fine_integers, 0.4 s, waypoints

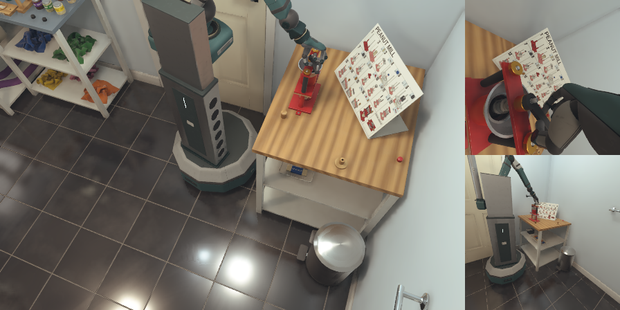R 166 -494 1011, -30 -25 -92, 65 -76 0, 6, tips 17 31 107, 19 60 107, 6 45 63. Base. Camera -872 -896 2125, 38 34 -86, 58 -81 -6
16561,-49376,101109,27735,10154,-5620,582,1698,3147,10717,1914,5994,10725,633,4463,6296,0,0,0

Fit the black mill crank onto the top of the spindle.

16633,-49397,100935,27578,10212,-5683,0,1828,4102,10263,2057,4980,10067,633,4466,6287,12,-1,6
